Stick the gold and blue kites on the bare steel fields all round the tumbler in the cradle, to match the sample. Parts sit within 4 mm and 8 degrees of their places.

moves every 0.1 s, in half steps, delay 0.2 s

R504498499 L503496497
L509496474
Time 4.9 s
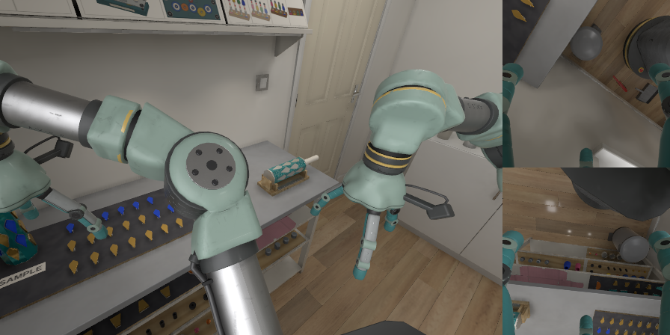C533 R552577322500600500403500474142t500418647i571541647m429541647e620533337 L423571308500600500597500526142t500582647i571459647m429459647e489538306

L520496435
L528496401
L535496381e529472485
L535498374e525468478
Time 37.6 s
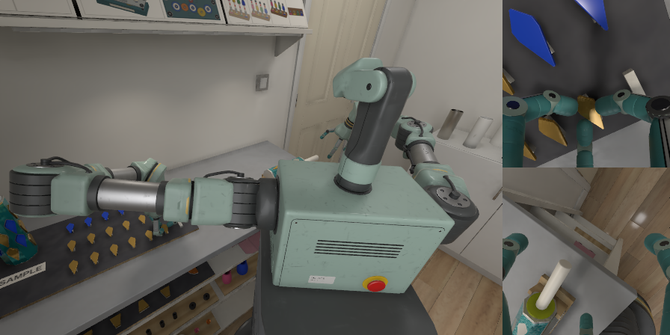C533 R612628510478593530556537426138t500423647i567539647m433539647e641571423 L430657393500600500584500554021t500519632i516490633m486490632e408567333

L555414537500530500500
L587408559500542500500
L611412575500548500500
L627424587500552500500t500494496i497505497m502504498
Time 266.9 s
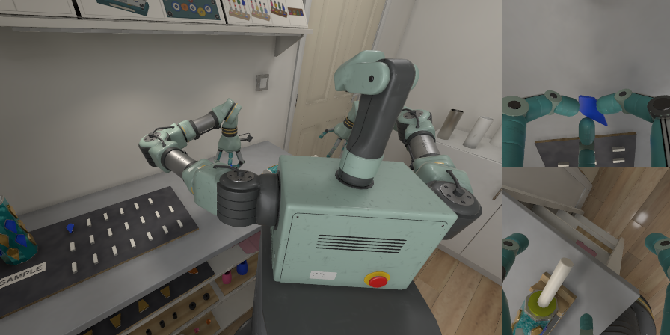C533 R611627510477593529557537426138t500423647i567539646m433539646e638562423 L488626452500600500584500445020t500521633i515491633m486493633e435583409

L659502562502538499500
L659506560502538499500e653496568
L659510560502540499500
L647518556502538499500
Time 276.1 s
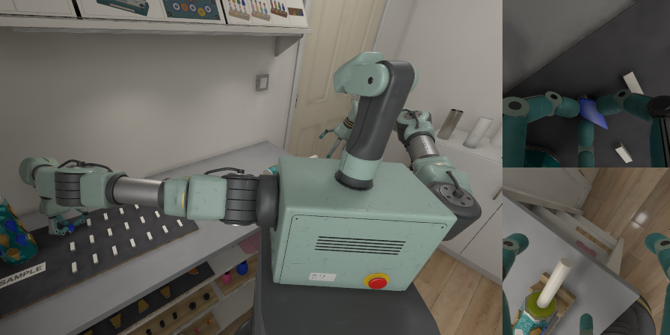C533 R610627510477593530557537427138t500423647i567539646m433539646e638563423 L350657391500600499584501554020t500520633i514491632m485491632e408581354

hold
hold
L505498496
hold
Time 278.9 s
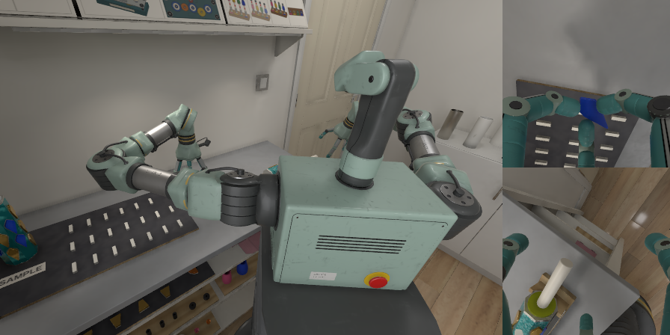C533 R610627510477593530557537427138t500423647i567539646m433539646e638562423 L451628437500600500597500475020t500521633i514492633m485491632e413583375

L668490570500536500500e600492637
L666490571502536499500e613490631
L665490569502536499500
L665492569502538499500
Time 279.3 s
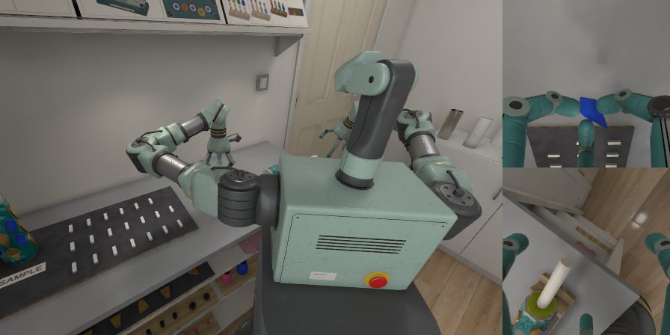C533 R610627510477593530557537427138t500423647i567539646m433539646e638562423 L478626449500600500590500456020t500521633i514492633m485491632e427585399

L665496569502538499500
L666498571502538499500
L666498571502536499500t500494496i497504497m501503499e659492581
L666500571502536499500i497505497m502504499e668492570
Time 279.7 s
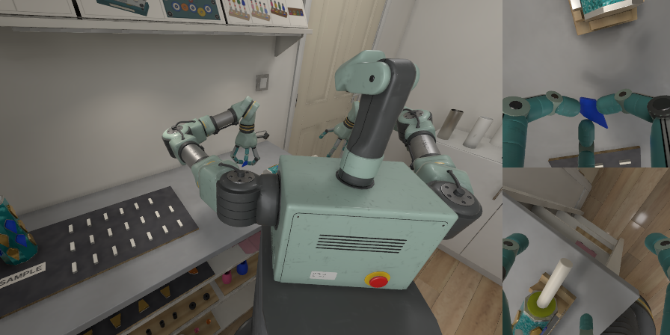C533 R611627510477593530557537427138t500423647i567539646m433539646e638562423 L504625461500600500578500438020t500521633i514492633m485491632e447582418

L665504569500536500500t500493496i496505496m502504498e676492557
L665510569502536499500
L658514567502536499500
L641522557502534499500
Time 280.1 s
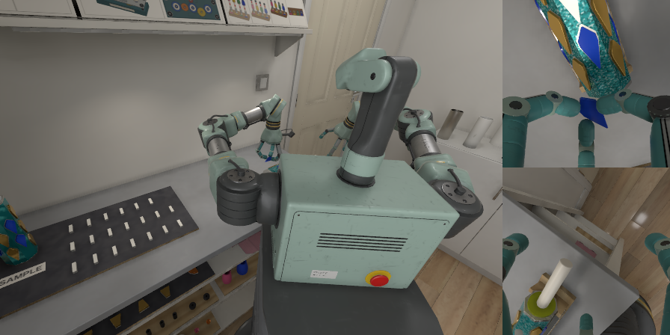C533 R611627510477593530557537427138t500423647i567539646m433539646e638562423 L531626473500600499564500423020t500521633i514492633m485491632e472580430

L612526545502528499500
L569520527
hold
Lt500494496i497505497
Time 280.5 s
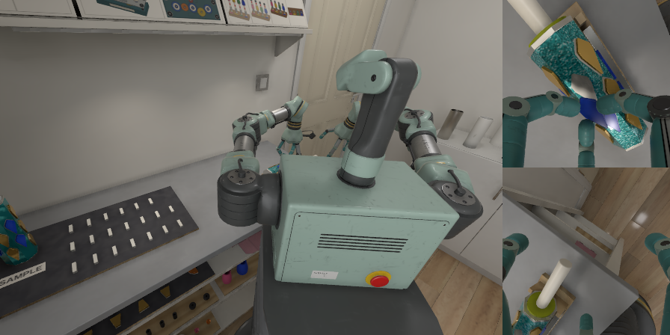C533 R611627510477593530557538427138t500423647i567539646m433539646e638562423 L554630483499600499549499413020t500521633i514492632m485491632e501578434

L498500499t500495497i498504498m501503499
hold
hold
L499508498
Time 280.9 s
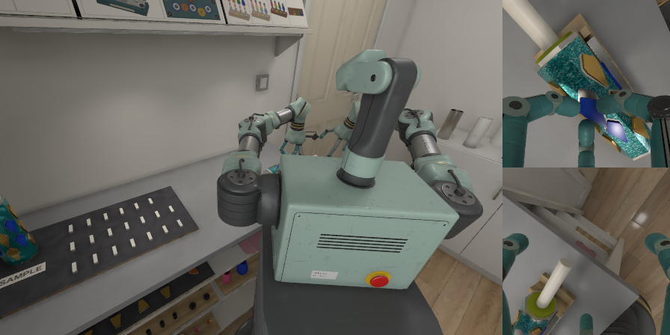C533 R611627510477593530557537427138t500423647i567539646m433539646e638562423 L556631484500600500548500412020t500521633i514492632m485491632e506578434

L498520501501500498500
L498530501
L496530499
L497522497
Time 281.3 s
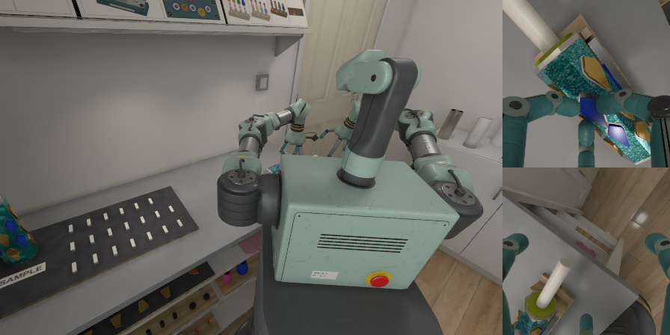C533 R611627510477593530556538427138t500423647i567539646m433539646e638562423 L556633485500600500548500412020t500521633i514492632m485491632e506579434

hold
hold
Lt500494497i497505497m502504498
Li496505497m503505497
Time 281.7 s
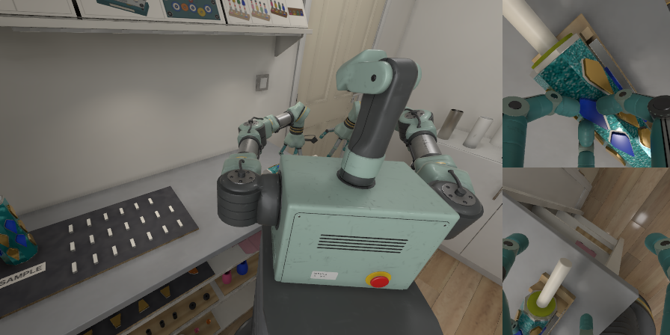C533 R611627510477593530556538427138t500423647i567539646m433539646e638562423 L556635485501600501548500412021t500521632i514492632m484491632e506581434

hold
R499494496 Lt500496498i497504498m502503498
R504480501 Lt500499500i499501500m501501500
R507466504 L495502497t500501500i501499500m499499500
R511454507 L495500497t500503500i502499500m498499500
R511452507 L495492497t500505501i504498500m496498500
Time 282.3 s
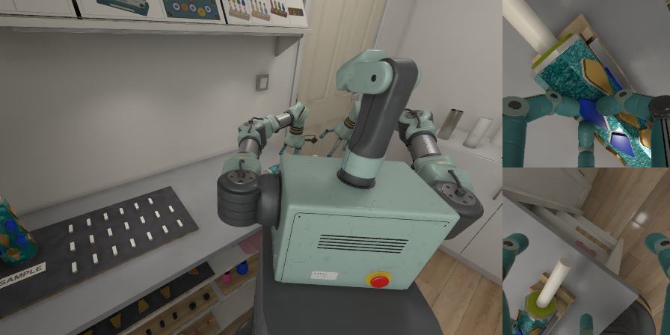C533 R611627510477593530556537426138t500423647i567539646m433539646e638562423 L556636485501600501548500412021t500521632i514492632m484491632e506581434

R512450507 L497484497t500506501i507496500m493496500
R512450505 L498474494t500510503i516491503m486492503
R514450504 L498460492t500513509i520488513m482489513
R511454503 L496446489t500523514i522487514m479488514
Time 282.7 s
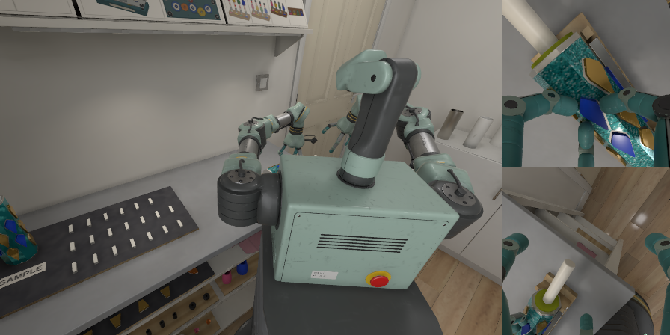C533 R613620512477593530557537427138t500423647i567539646m433539646e636560424 L556635485501600500548500412029t500525632i517490632m481489632e506581434

R506468500 L494428481t500525511i522487510m478487510
L493414469t500528505i523487503m477487503
L490404455t500528501i524487501m476487501
L491402444t500523500i521488500m479488500
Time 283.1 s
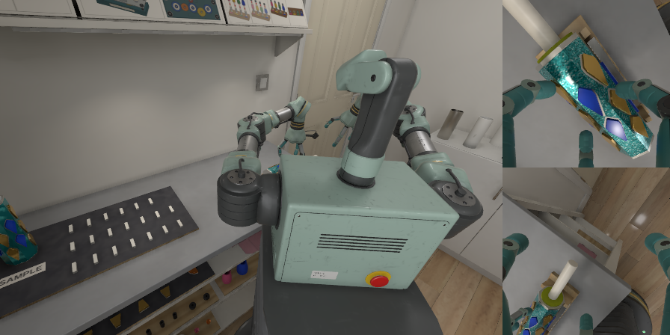C533 R616613514477593530556538427138t500423647i567539646m433539646e631559425 L556628484501600501548500412082t500549646i543475646m458475646e505576434

L490408440i514492499m486492499
L489424445t500506499
L492452461t500503500m498499500
Lt500502499
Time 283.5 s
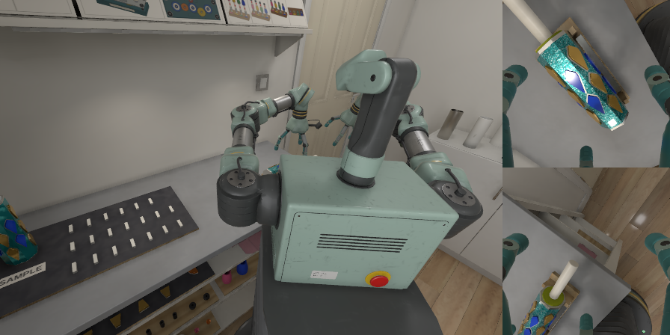C533 R616612514477593530557537427138t500423647i567539646m433539646e631559425 L555613476501600501548501412142t500579647i569460647m431460647e499567434

R498498492 Lt500501500
L497496497
hold
hold
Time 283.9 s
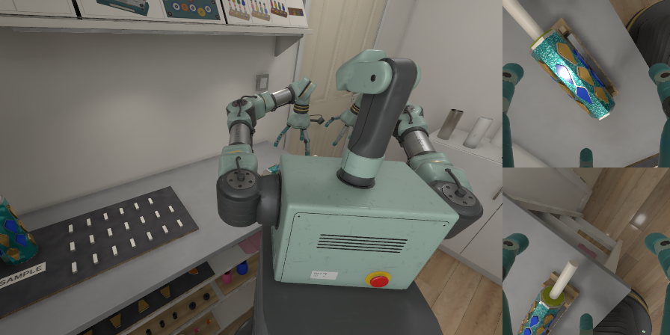C533 R616612514477593530557537427138t500423647i567539646m433539646e631559425 L554607472501600501548500412142t500582647i571459646m429459647e496563433

hold
hold
R497496490 L495498497
hold
hold
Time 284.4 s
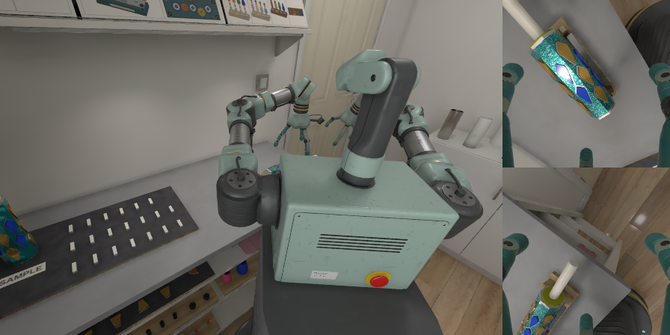C533 R616612514477593530557537427138t500423647i567539646m433539646e631559425 L554607472501600500548500412142t500582647i571459646m429459647e496563433

L497498497
R497498490
L497498497
hold
hold
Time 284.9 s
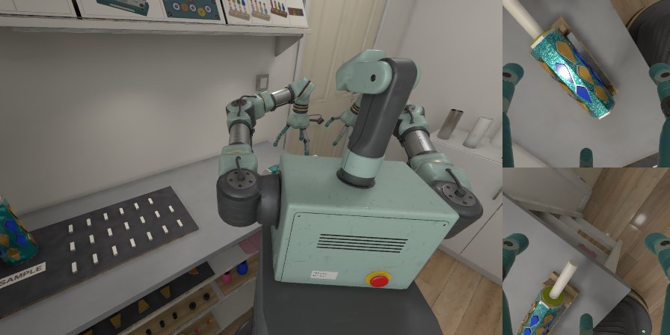C533 R616612514477593530557538427138t500423647i567539646m433539646e631558425 L554607472501600500548500412142t500582647i571459646m429459647e495563433

hold
hold
hold
hold
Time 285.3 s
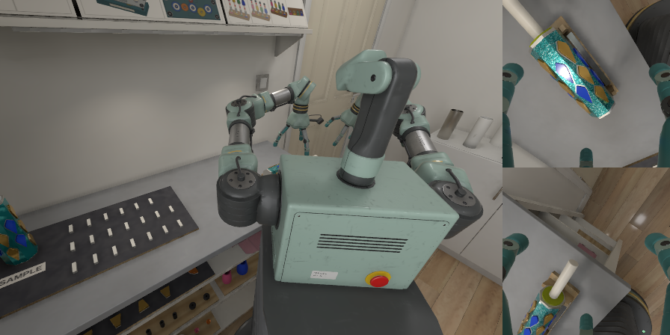C533 R616612514477593530557537427138t500423647i567539646m433539646e632558425 L553607472501600500548500412142t500582647i571459646m429459647e495563433

hold
hold
hold
hold
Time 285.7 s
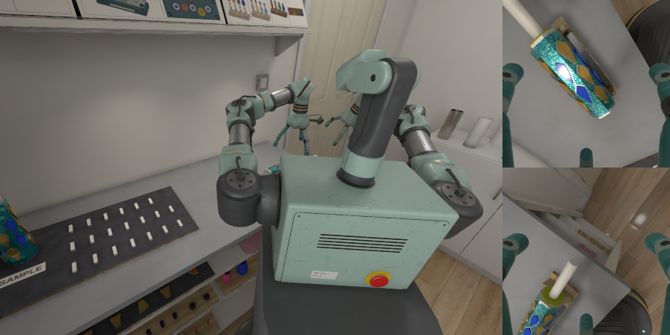C533 R616612514477593530557538427138t500423647i567539646m433539646e632558425 L553607472501600500548500412142t500582647i571459646m429459647e495563433

done
